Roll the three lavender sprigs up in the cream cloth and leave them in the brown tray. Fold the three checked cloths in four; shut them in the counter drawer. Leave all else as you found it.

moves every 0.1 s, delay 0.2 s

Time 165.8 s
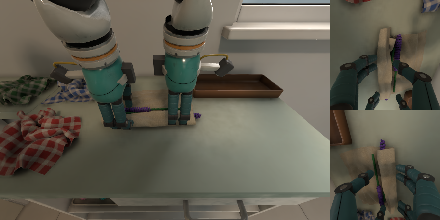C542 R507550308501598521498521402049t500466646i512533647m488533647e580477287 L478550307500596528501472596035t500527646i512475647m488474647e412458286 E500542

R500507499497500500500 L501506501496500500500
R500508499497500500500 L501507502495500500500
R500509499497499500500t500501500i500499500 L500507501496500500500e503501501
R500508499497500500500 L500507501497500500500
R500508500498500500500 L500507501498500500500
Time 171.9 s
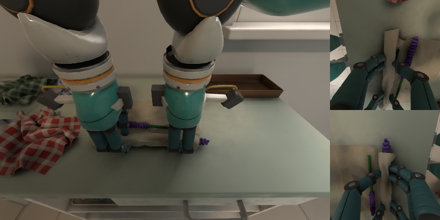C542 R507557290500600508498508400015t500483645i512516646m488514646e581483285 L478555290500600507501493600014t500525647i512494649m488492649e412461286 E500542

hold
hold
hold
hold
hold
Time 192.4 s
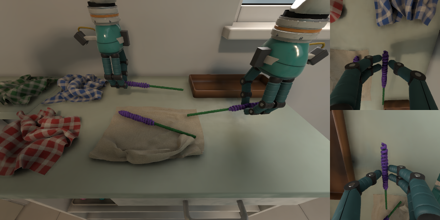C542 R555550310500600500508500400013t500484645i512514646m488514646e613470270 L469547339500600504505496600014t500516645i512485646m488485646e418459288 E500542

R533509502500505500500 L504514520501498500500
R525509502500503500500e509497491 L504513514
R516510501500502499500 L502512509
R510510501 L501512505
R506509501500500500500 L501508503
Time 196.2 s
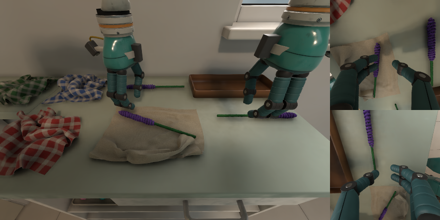C542 R546543301501600500499500400026t500478645i512520647m488521646e613467270 L479548318500600500535500594031t500525645i512476647m488476646e419458288 E500542

R463496489 L503514490500503500500
R469497490 L502516492
R476498491 L501513495500501500500
R486499495 L501507498
hold
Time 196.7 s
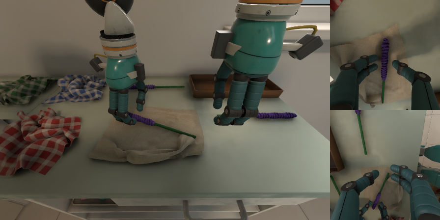C542 R527541295500600501499501400025t500478645i512520647m488521647e600469279 L481556312500600500540500591031t500525645i512476647m488476646e420461288 E500542

L500500500
hold
Lt500497500i500503500m500503500
Lt500498500i500502500m500501500
Li500503500m500502500
Lt500498500
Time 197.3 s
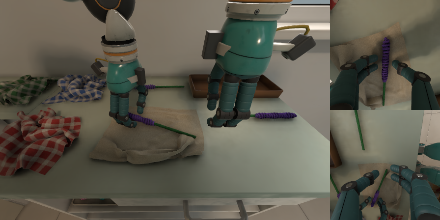C542 R524541294500600500499500400025t500478645i512520647m488521647e597470281 L481557312500600500541500591029t500523645i512477647m488477646e420463288 E500542

Lt500497499i500503499m500503500
Lt500499500i500501500m500500501
Lt500497500i500503500m500502500
Lt500501500i500499500m500499500
Lt500498499i500502499m500503499
Lt500499500i500502500m500503500
Li500501500m500501500
Lt500497500i500502500m500502500
Li500502500
Lt500501500i500500501m500500501
Lt500499500i500502500m500502500
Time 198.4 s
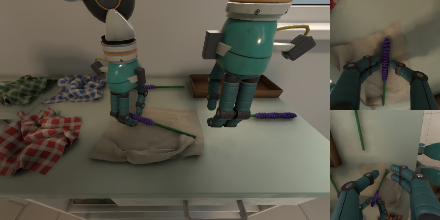C542 R524541294500600500499500400025t500478645i512520647m488521647e597470281 L481557312500600500541500591020t500519645i512482646m488481646e420463288 E500542

Lt500500501i500500501m500501500
Lt500498500i500502499m500502499
Lt500499501i500503500m500503500
Lt500499500i500502500m500501500
Lt500497499i500503499m500502499
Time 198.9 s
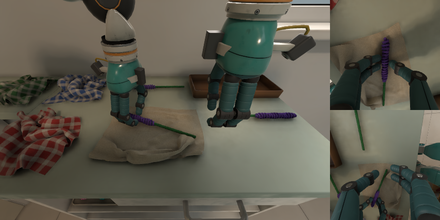C542 R524541294500600500499500400025t500478645i512520647m488521647e597470281 L481557312500600500541500591017t500518645i512483647m488483646e420463288 E500542

Lm500502499
Lt500496499i500504499m500503500
Li500503499
hold
Lm500503499
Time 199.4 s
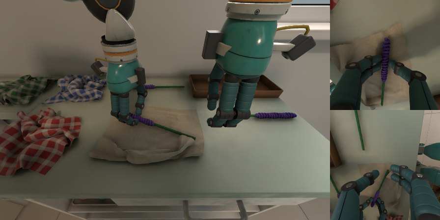C542 R524541294500600500499500400025t500478645i512520647m488521647e597470281 L481557312500600500541500591015t500517645i512485646m488485646e420463288 E500542

Lt500496499i500503499
hold
hold
hold
L500494501e501493501
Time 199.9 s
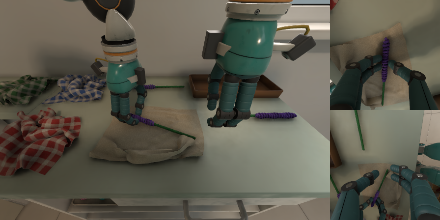C542 R524541294500600500499500400025t500478645i512520647m488521647e597470281 L481557312500600500541500591013t500515645i512486646m488486646e420463288 E500542

L500489503500499500500
L499488505
L499489507500498500500
L498494511500495500500
L497498517500492500500
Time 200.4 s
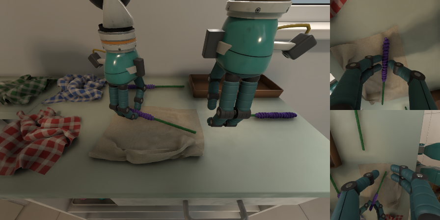C542 R524541294500600500499500400025t500478645i512520647m488521647e597470281 L481552313500600500540500592012t500515645i512486646m488486646e420459288 E500542

L497501524500489500500
L496501530500487500500
L495501533500485500500
L495501532501486500500
L496502527501488500500
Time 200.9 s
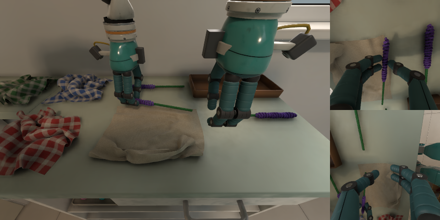C542 R524541294500600500499500400025t500478645i512520647m488521647e597470281 L479552325500600499521501598012t500515645i512486646m488486646e422461289 E500542

L497502522500491501500
L498504515500494500500
L499506511501497500500
L499509508501498500500
L499510506
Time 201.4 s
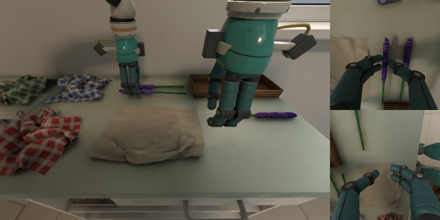C542 R524541294500600500499500400025t500478645i512520647m488521647e597470281 L477553337500600499503501600012t500515645i512486646m488486646e427465290 E500542

L499509504500499500500
L500506503
L500503502
Lt500498499i500502500
Lt500499500i500501500m500501500
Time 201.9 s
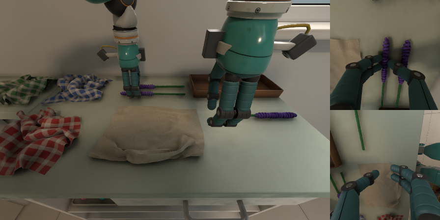C542 R524541294500600500499500400025t500478645i512520647m488521647e597470281 L477557340500600500502500600012t500515645i512486646m488486646e430469290 E500542

Lt500501500i500499500m500499500
Lt500503500i500498500m500498500
Lt500504500i500496500m500496500
Lt500505500i500495500m500495500
Lt500505500
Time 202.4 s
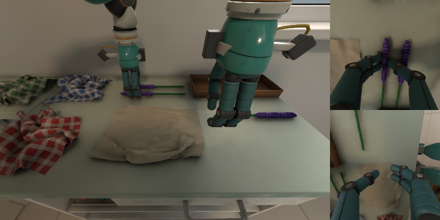C542 R524541294500600500499500400025t500478645i512520647m488521647e597470281 L477557340500600500502500600015t500516645i512484646m488484646e430469290 E500542

Li500497500m500497500
Lt500503500i500498500
Lm500499500
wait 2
R498501501 L500494500
R496502502 L500488499
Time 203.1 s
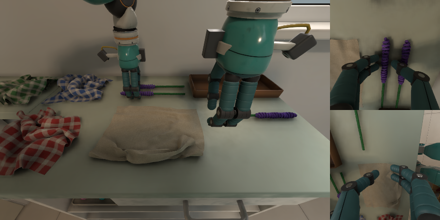C542 R524541294500600500499500400025t500478645i512520647m488521647e597470281 L477557340500600500502500600026t500522645i512479646m488479646e430469290 E500542

R495503503 L500484499
R494504505 L500486498
R492504506 L500489494
R492504506 L499493489
R491505506 L497494483t500497500i500502500m500502500
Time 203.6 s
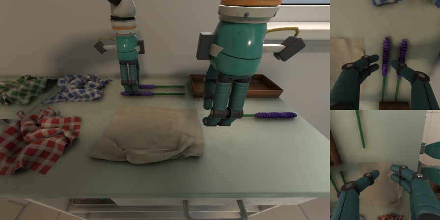C542 R522542296500600500499500400025t500478645i512520647m488521647e595471282 L477552340500600500502500600026t500523645i512479646m488479646e428466290 E500542

R491505506 L496495476t500501500i500499500m500499500
R491505506 L496496471t500498500i500502500m500502500
R491505507 L496497468t500501500i500499500m500499500
R491505507 L495497466i500500501e484486494
R491505506 L495497465
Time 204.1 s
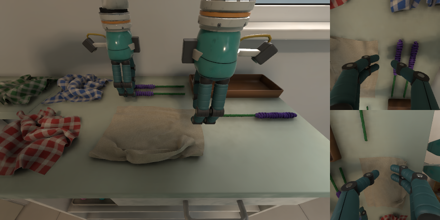C542 R518545299500600500499500400025t500478645i512520647m488521647e590473284 L475548329500600500502500600025t500522645i512479646m488479646e420460288 E500542

R492504505 L495497467
R493504504 L496498468t500501500i500501499
R495503504 L496499473t500497500i500504499m500502500
R496502503 L497500479t500499500i500501499m500501500
R498501502 L498500488t500498500i500502500
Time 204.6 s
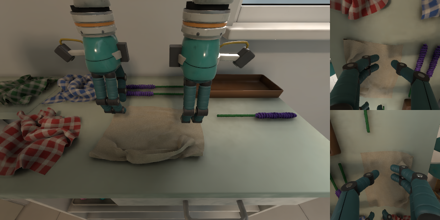C542 R513547302500600500499500400025t500478645i512520647m488521647e585475286 L473547311500600501502499600026t500522645i512479647m488479646e412454285 E500542

Lt500500501i500499500
hold
hold
R500505501498500500500 L500505502498500500500m500499500
R500511502496500500500t500503499i500497499m500497499 L499510503496500500500t500496499i500503500m500502500
